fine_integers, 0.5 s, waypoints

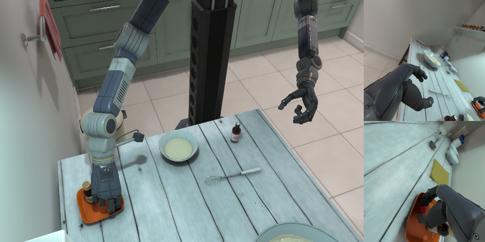R 486 -578 23, -10 -18 -98, 99 -1 -10, 29, tips 15 26 124, 24 70 126, 6 68 125, -10 40 66, -21 39 60. L 438 38 134, 20 -93 -31, -98 -21 -1, 50, tips 15 -14 124, 24 -79 125, 6 -79 125, -10 -40 66, -21 -39 60. Camera 945 -524 786, -65 23 -72, 33 94 0
48618,-57837,2328,21775,21656,-3117,2851,1497,2561,12450,2424,6986,12572,607,6839,12538,-1023,4020,6631,-2103,3923,5978,43759,3754,13366,16119,-13100,11785,5002,1490,-1399,12400,2389,-7913,12517,649,-7888,12497,-1016,-3987,6636,-2147,-3888,5965

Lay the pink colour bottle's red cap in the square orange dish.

48696,-57573,3605,21765,21678,-3174,2836,1513,2560,12452,2422,6887,12565,603,6802,12537,-1030,4007,6620,-2066,3936,5983,43761,3764,13366,16114,-13094,11786,5012,1495,-1401,12401,2384,-7904,12518,649,-7878,12498,-1022,-3979,6639,-2117,-3891,5969
